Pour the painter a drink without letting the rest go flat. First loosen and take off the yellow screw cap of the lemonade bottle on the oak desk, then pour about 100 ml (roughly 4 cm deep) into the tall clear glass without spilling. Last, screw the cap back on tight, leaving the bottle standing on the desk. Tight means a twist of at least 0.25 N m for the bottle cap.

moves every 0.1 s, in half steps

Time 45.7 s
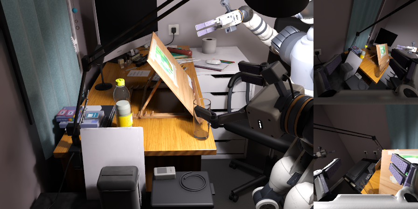C527 R545556515425507435441536572120e638593573 L527556372441507581575466557120e621583324

hold
L496506507497500501500
L490516520495502503500
L477530539490506505500
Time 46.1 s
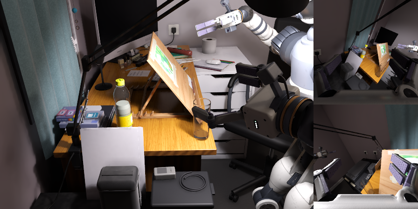C527 R545556515425507435441536572120e638593573 L526557374442508581575468557120e620583323

L467542559487508509495
L460552574482508509500
L457558585480508511500
L455562591480506511497
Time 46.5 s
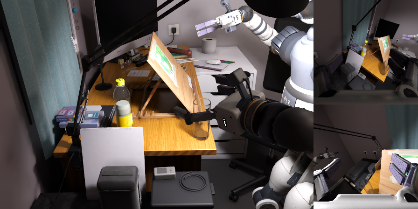C527 R545556515424507435441536572120e638593573 L518568390446514583581481555113e613577323

L455564593481504509495
L455562593481502509500
L456560595481500507497
L455558597483498507500
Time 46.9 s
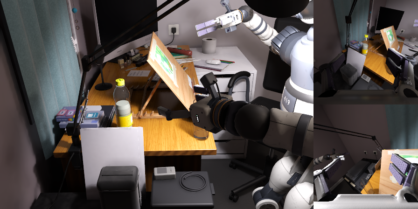C527 R545556515424507435441536572120e638593573 L509580409447522582583492556107e598566325

L457556598484496505500
L459554600484492504500
L460550603487486502495
L463544606489480501500
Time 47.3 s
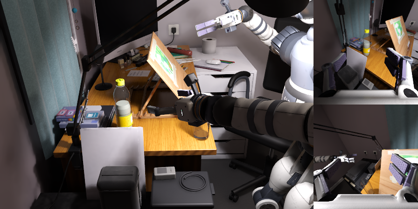C527 R545556515424507435441536572120e638593573 L500590429441528576579500561102e579556334

L466538609490474497500
L468536611493470496500
L468534609494466494495e407438653
L465538606495466494500e419460661
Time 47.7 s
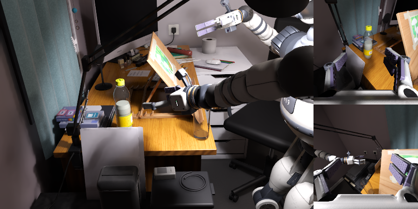C527 R545556515424507435441536572120e638593573 L494598450429533561565500576097e559544358

L462540603497466495500e434480666
L460548594497472495500
L460550582499478497495
L463548558499486497500
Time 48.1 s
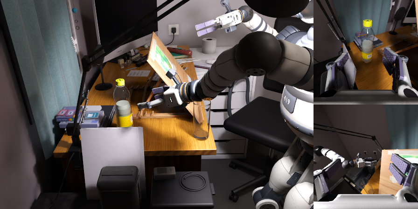C527 R545556515424507435441536572120e638593573 L486607468420536547551500586092e548544387

L470536537
L481522519
hold
hold
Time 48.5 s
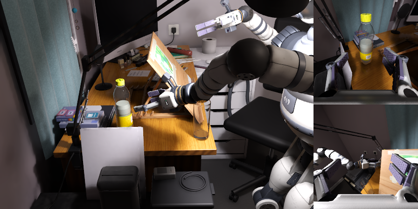C527 R545556515425507435441536572120e638593573 L483611471419537546550500587092e546549394

hold
hold
L486508506500498500500
L470516516
L451526529
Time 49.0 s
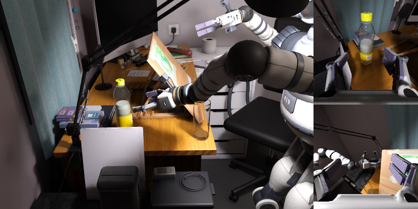C527 R545556515425507435441536572120e638593573 L481612472419537546549500587092e545551396

L436532537
L426536542
L424538543
L434534538
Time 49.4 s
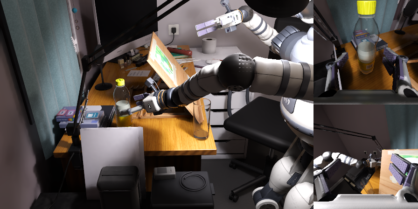C527 R545556515424507435441536572120e638593573 L466620481419537545549500587092e544562407

L447526530
L462516520
L472514516
L482508509
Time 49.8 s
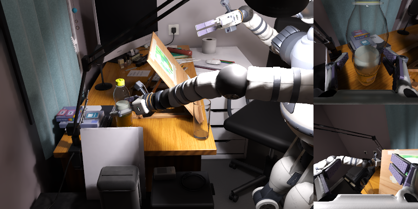C527 R545556515424507435441536572120e638593573 L458624486419537546549500587092e545571415

hold
L500500500
L502500501500500500460
L500500500500500500460
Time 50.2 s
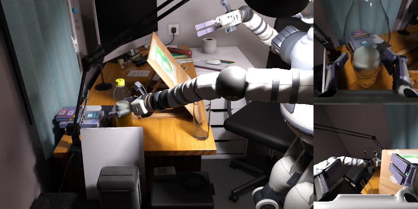C527 R545556515425507435441536572120e638593573 L457624486419537546549500587092e545572416

L500500500500500500460
hold
hold
L500500500500500500465
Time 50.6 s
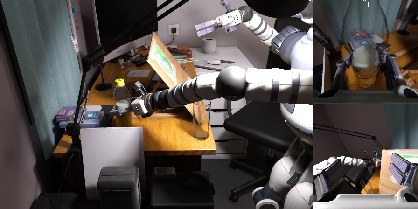C527 R545556515425507435441536572120e638593573 L457624486419537546549500587062e545572416

L498500499
hold
hold
hold
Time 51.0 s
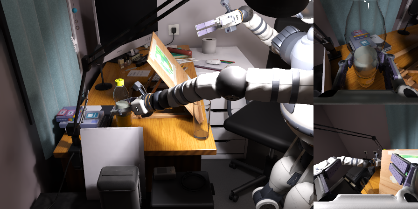C527 R545556515425507435441536572120e638593573 L457624486419537546549500587056e545572416

hold
L498502499500500500490
hold
hold
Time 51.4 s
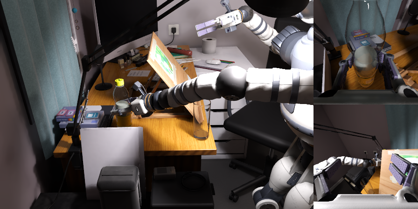C527 R545556515425507435441536572120e638593573 L457624486419537546549500587055e545572416

R491500489502502488500 L502486501
R480500477502504473492 L509472499499502502500
R466500462503508457500 L527452494497510503500e494442467
R457500451503512442485 L552448489496518505500e492434443
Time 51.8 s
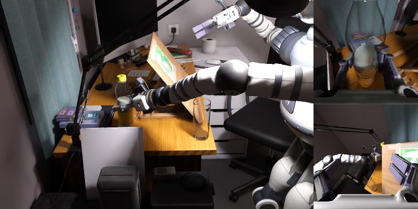C527 R540557510426524437452546574120e632583577 L461618485420536548552502585055e544567413

R446500439503520430500 L577456482495528509500e492440416
R440500431503528423477 L595468477495534511500
R440500429503538421500 L607478472495540511500
R444500432503544423491 L609482473495540511500
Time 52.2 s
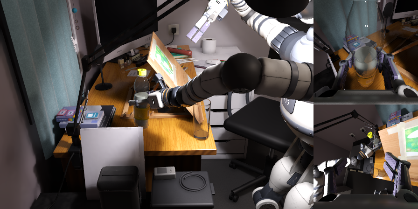C527 R529556497438561451496560580094e602557575 L479613480431533564570509571055e544557395

R446500437502550425500 L603490473495538511500
R446500439503556430493 L591494476495532511500
R449500442503562436500 L569496481496526507500
R454500446503568442493 L548498488498518506500
